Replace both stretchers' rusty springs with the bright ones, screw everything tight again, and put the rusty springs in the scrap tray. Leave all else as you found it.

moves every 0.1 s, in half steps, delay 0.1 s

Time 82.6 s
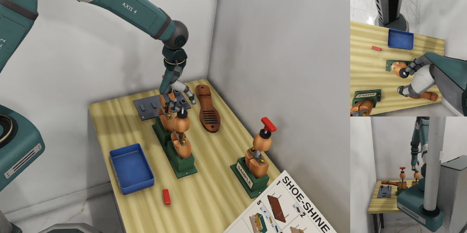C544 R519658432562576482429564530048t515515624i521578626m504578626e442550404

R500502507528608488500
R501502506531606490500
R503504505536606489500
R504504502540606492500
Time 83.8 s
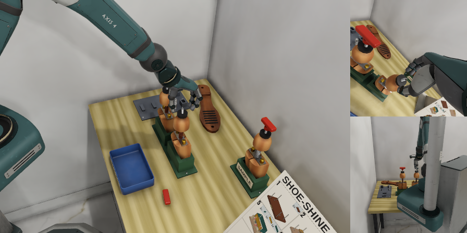C544 R518662432497600498593504538048t515515624i521578626m504578626e437545397

R501532497509512499500
R502520499502502499500
hold
hold
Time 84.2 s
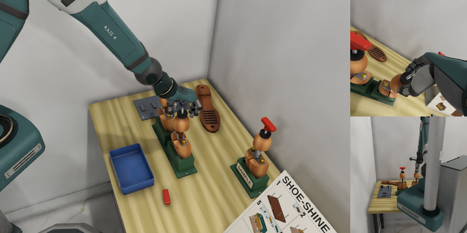C544 R518668432497599510598500522048t515515624i521578626m504578626e440547398

Rt500504500i500496500m500496500
Rt500512500i500487500m500487500
Rt500512500
Rt500510500i500493500m501494500
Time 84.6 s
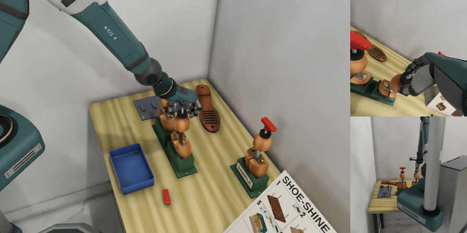C544 R518668432498599510598500522040t515519625i521574626m504574626e440547398

Rt500500499i500497499
Rt500504499i500495499m500498499
Rt501508498i500492498m500496498
Rt501510498
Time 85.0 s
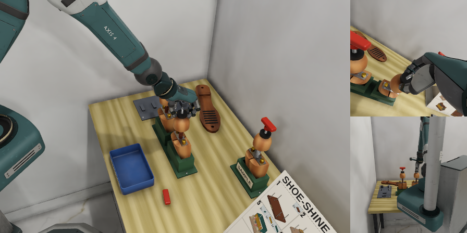C544 R518668432498599510598500522030t515523624i521568626m504568626e440547398

Rt501511498i499493498m500497499
R498500501494492499500
R499500503489484497500
R499498503485476495500
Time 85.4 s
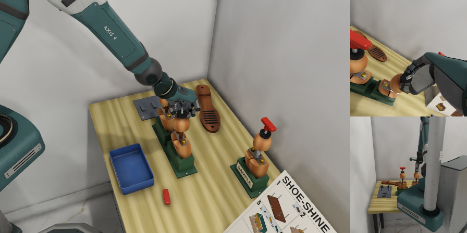C544 R518668432498600508597500524029t515523624i521567626m504567625e440547398

R498500504481472493500
R498500504483472492500
R499500503487478494500
R498498501497494499500
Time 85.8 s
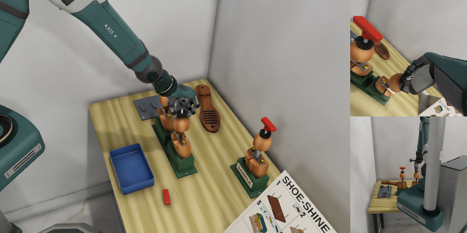C544 R518668432502600496591500542029t515523624i521567625m504567625e440547399

R499496498507512503500
R501492497515522505500
R502490496519528507500
R502486496516524507500
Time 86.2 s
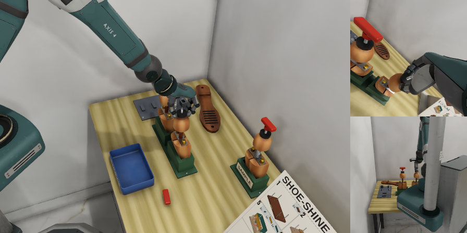C544 R517667432501600499592499538029t515523624i521567625m504567625e440547398

R501486497509514504500
R500490500
R500496500
hold
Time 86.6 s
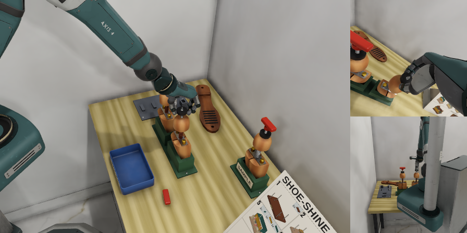C544 R517665432498600507596500527029t515523624i521567625m504567625e438546397

hold
R500478500
R500456500
R499446498
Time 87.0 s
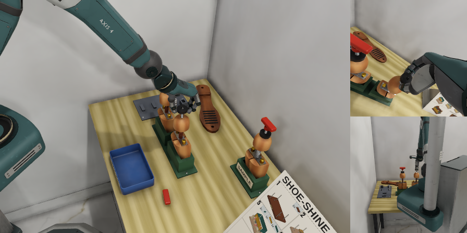C544 R518662432498600507596500527029t515523624i521567625m504567625e437545397

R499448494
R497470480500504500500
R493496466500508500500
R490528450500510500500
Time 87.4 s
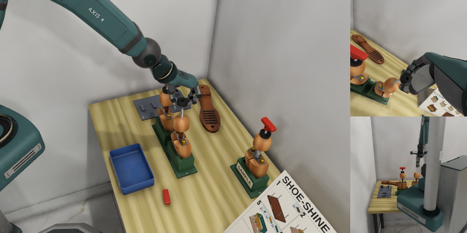C544 R517654429499600507597500525029t515523624i521567625m504567625e431541394

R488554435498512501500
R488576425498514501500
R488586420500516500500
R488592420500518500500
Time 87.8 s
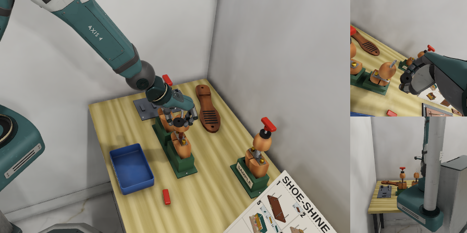C544 R515666416499600507599500516029t515523624i521567625m504567625e435542391

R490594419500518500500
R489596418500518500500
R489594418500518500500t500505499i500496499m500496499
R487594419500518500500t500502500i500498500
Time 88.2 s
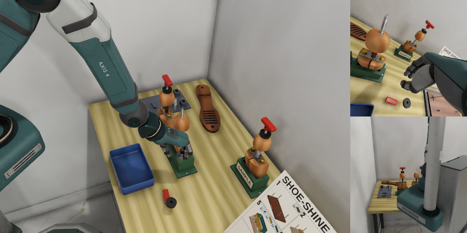C544 R512686399500600507600500502015t516533623i521561624m504565625e448551388

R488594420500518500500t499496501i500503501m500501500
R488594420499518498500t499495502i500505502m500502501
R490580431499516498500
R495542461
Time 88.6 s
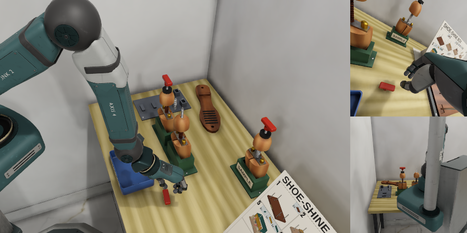C544 R510707383501600507599500489019t515530624i521563625m504564625e462566380

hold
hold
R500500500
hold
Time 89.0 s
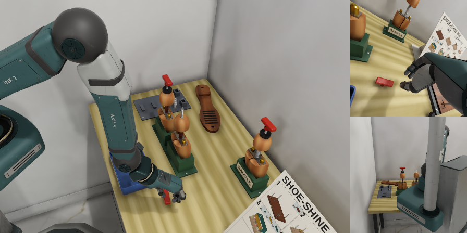C544 R509710380501600507599500487021t515528625i521564626m504565625e466570377

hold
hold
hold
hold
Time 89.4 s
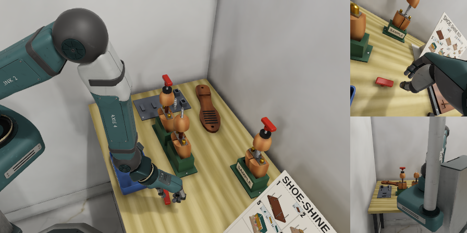C544 R509710380501600507599500487021t515528625i521564626m504565625e466571377

hold
hold
R503484517500496500500t500495500i500506500m500505500
R509466537500490500500t500484500i500518500m500517500
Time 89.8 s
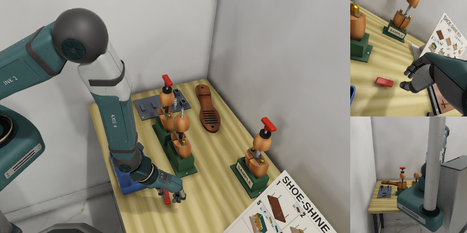C544 R509709380501600507599500487021t515528625i521564626m504565625e466571377

R516444560500484500500t500476500i500524500m500522500
R521428579500480500500m500519500
R523418589499478498500
R524414596499478498500
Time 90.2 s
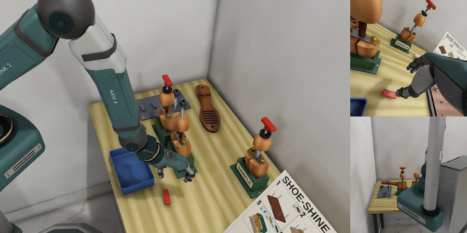C544 R513697394501600506600499499066t515506625i521588626m504587625e459562384

R525412597500478500500
R525414597500478500500
R519420599497476499500
R514430598496474500500
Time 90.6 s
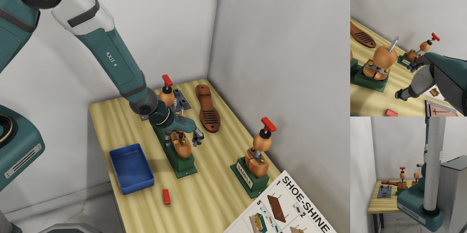C544 R518678414500600505599499516071t515504625i521589626m504589625e448551392

R502448583494476499500
R494470565494478499500
R491502546496484500500
R492530529497490499500
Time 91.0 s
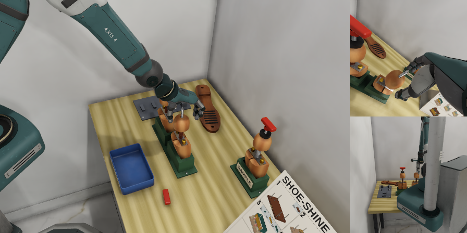C544 R519669429500600501594499533071t515504625i521589626m504589625e441547397

R496544517
R497542507500498500500
R498524501
hold
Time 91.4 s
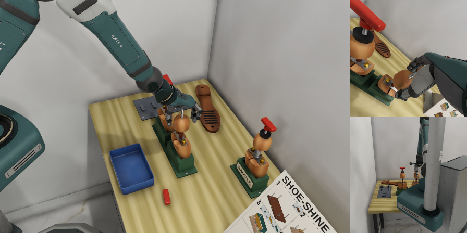C544 R518677432500600500593500536071t515504625i521589626m504589625e445551400

R500500500
hold
Rt500505500i500495500m500494500
Rt500511500i500489500m500488500
Rm500488500
Rt500510500i500489500m500488500
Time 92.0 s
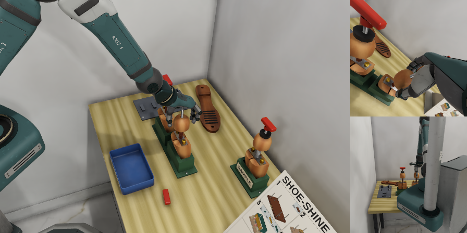C544 R518677432500600500593500536061t515508625i521584626m504584625e446552400

Rt500509500i500495500m500495500
Rt500501500i500499500m500500499
Rt500507499i500497499m500500499
Rt501512499i500493499m501497499
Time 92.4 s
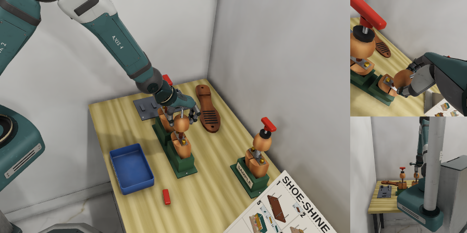C544 R518677432500600500593500536050t515513625i521578626m504577626e446552400

R500496500t501512498
R500478500t501514498i500490498m500493499
R500454500i500489498
R499422498
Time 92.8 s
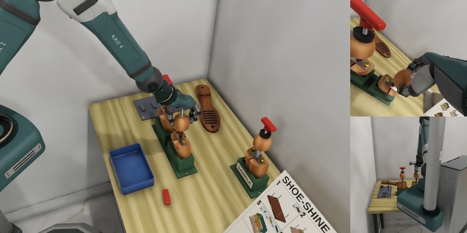C544 R518675432500600500593500536049t515514624i521578625m504577625e445551400

R499400498i500491499
R500402500
R498418501
R492446505
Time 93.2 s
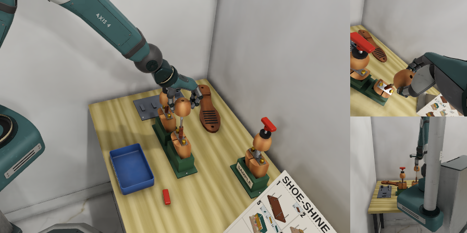C544 R518657432501600500593499536048t515513624i522577625m504576625e433542396

R479472508500496500500
R462506514500494500500
R449534520500492500500
R438564525500490500500
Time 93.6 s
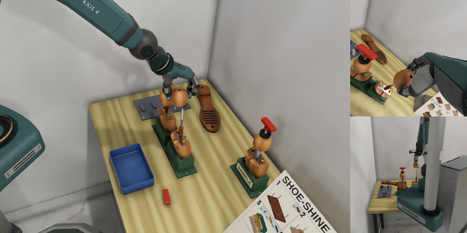C544 R513650434501600500592499538048t515513624i522577625m504576625e427539394

R428584528500488500500
R424594526503488501500
R424596526503490501500
R428598528503488501500
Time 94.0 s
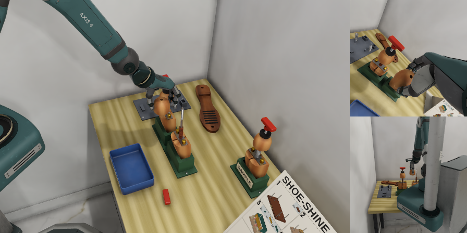C544 R499667439501600501589499546048t515514624i522577625m504576625e430542399

R431600533500486500500
R436600540500484500500
R439602545500482500500
R445600551498480501500
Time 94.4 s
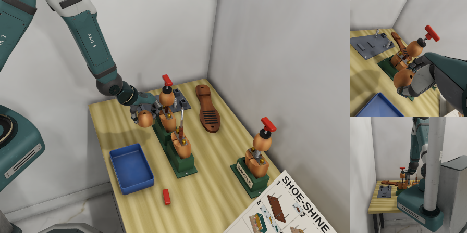C544 R484688445501600501584499555048t515514624i522577625m504576625e440552411

R450600555498480501500
R453596553498482501500
R459590547500484500500
R471574532500488500500
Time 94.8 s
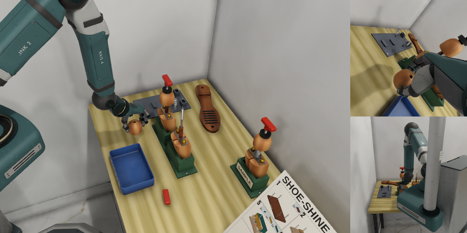C544 R473710456500600500575500566048t515514624i522577625m504576625e447570428

R483558518
R494542509
R498528504
R498514501500500500500
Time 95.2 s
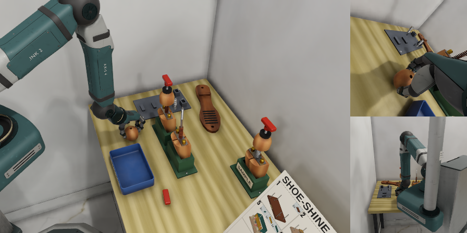C544 R469723460500600500571500570048t515514624i522577625m504576625e449583435

hold
hold
Rt500511499i499493499m501496499
Rt500504500i500498500m500499500
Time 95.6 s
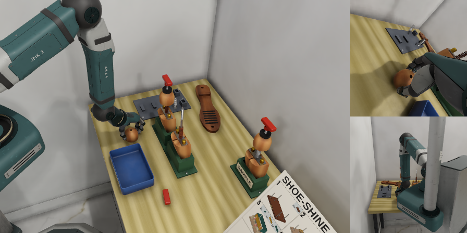C544 R469725460500600500571500570048t515513624i521577625m504576625e450584436

Rt500499500i500501500m500501500
Rt500497500i500503500m500503500
Rt500495500i500505500m500505500
Rt500494500i500507500m500508500
Rt500498500i500505500m500506500
hold
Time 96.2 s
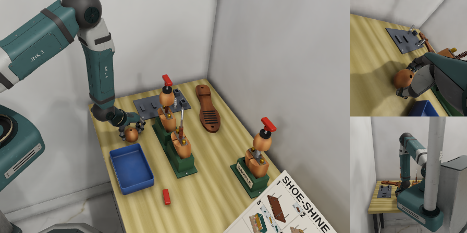C544 R469725460500600500571500570059t515508625i522583626m504582625e450584436

hold
hold
R500498500
R500488500
R500474500
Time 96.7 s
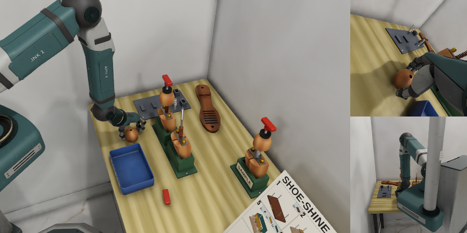C544 R469725460500600500571500570062t515508625i522585625m504585625e450584436

R500462500
R500458500
R500462500
R500470500
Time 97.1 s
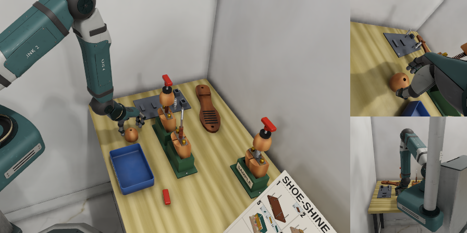C544 R469717460500600500571500570062t515508625i522585625m504585625e448577434

R500484500
hold
hold
R514486489501502497500t500506500i500494500m500494500
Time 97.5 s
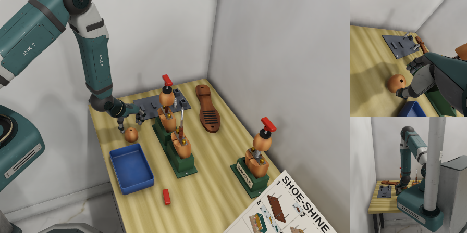C544 R469714460500600500571500570062t515508625i522585625m504585625e446573432

R526470474500504493500t500512500i500488500m500488500
R543450456501508490500t500512500i500488500m500488500
R558436442501510487500t500511500i500489500m500489500
R567428434499512484500t500503500i500494500m500495500
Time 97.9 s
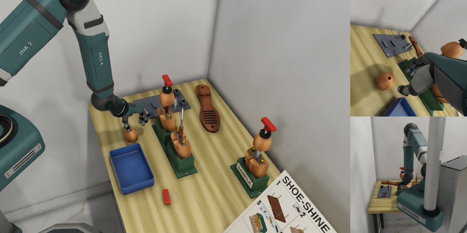C544 R476706454505600501574496567040t515519625i521574626m504574625e447568427

R572428434498510485500t500503500m500497500
R579440446493506488500t500500499i500498500
R583456460486500490500t500505499i499496499m500497499
R589470477476488492500t500502500i500498500m500499500
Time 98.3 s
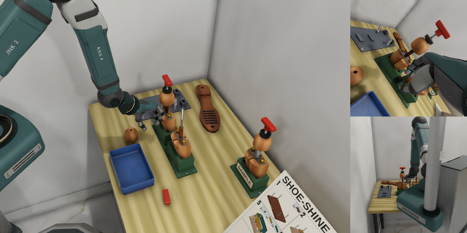C544 R492692442515599497577490563032t515522624i521569626m504569625e446558413

R592480489470478493500t500506499i500496499m500498499
R582488484476484496500t500500501i500502500m500501500
R566494470485494498500
R549498465493502497500
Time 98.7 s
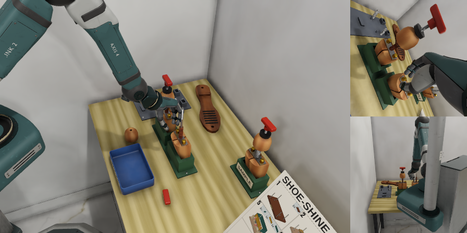C544 R511688438520596482569499572027t515526624i521566625m504568625e448557408

R533500470499506498500
R517500482
R506500491500502500500
hold
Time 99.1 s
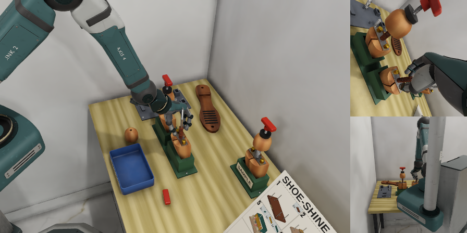C544 R517688433520596479571500570029t515524625i521568625m504569625e451558405

hold
Rt500507499i500495500m500495500
Ri500489500m500489500
Ri500490500
Rt500504500i500495500m500495500
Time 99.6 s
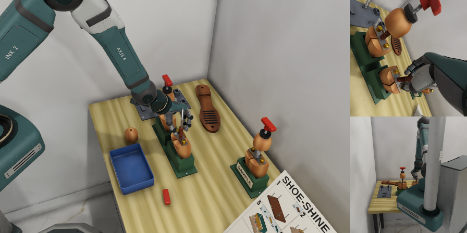C544 R517688432520596479572500570020t515529624i521564625m504564625e451558405

Ri500498500m500498500
Rt500503500
Rt500499500m501500500
Rt500503499i500497499m500499499
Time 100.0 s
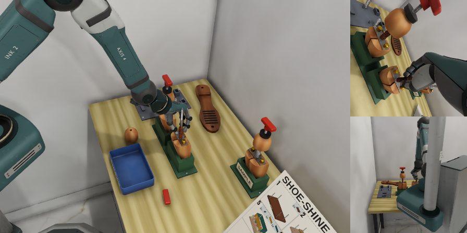C544 R517688433520596479572500570011t516533624i521559625m504559625e451558405

R500496500t500506498i500495498m500498499
R500476500
R500452500t500503499i500498499
R498424501m500497499
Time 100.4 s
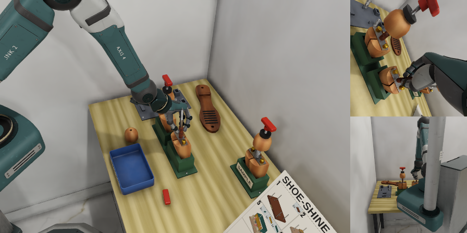C544 R517686433520596479571500570007t516535623i521556624m504559625e450557404

R498402501
R500390500
R502390499
R502398499t500504499
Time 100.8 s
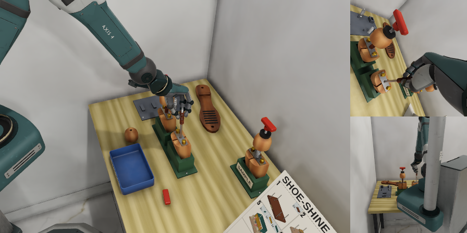C544 R517667433521596479571500570007t516535623i521555624m504558625e438546399

R499406498i500499500
R494428499497498502500t499502500i500500501
R489456497495496503500
R477496493491492508500i500499500m501497499
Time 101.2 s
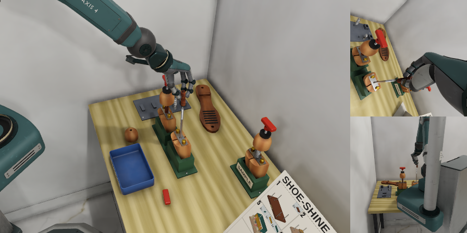C544 R516647433520596479571501570007t516535623i521556624m504558625e426539394

R463532490487488513500t500503499i500498499
R449560487482482516500
R438576484478478521500t500504499
R435582482478476521500
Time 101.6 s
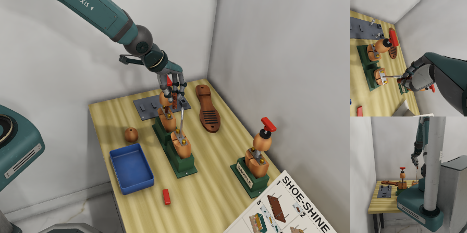C544 R508652430515595471564513576007t516535624i521555624m504558625e425538394

R435582482479476523500
R433584483479474523500
R431584484480472522500m500497499
R431586484482472523500
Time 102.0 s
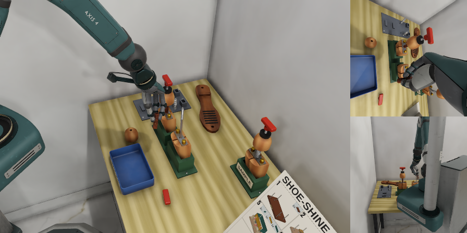C544 R494670426507590458545535582006t516535624i521555624m504558625e431542399

R433584483482474523500
R433584483483472522500
R433584483483472522500
R441582485487476520500
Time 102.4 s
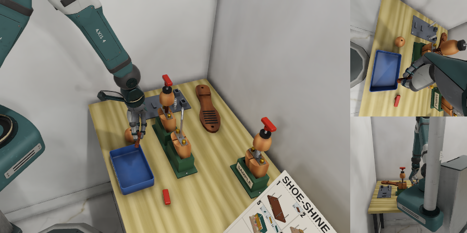C544 R479688421502585447520552583006t516535624i521555624m504558625e440550405

R450576489490478518500
R470562493493486511500
R486546497496494505500
R494524499
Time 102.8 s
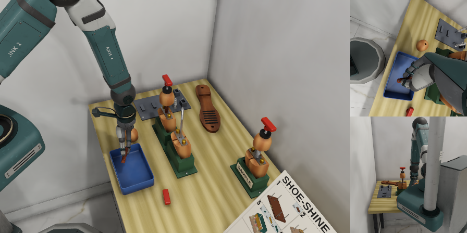C544 R469704418501580440500560580006t516535624i521555624m504558625e449560413

R500508500500500500500
hold
hold
R502514499
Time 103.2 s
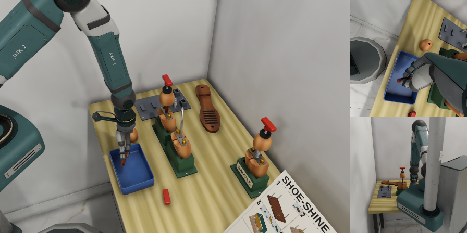C544 R468707418500580440499560580006t516535624i521555624m504558625e451563414

R505530497500502500500
R506540499
R504540500
R502536499
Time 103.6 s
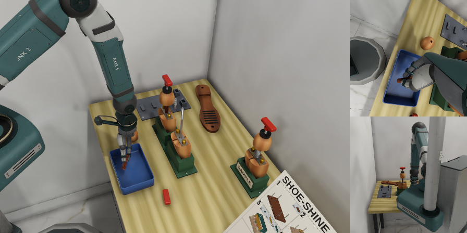C544 R469713418500580440500560580006t516535624i521555624m504558625e454568415

R501532497i500500501m500496499
R500530500
R500526500
R500516500
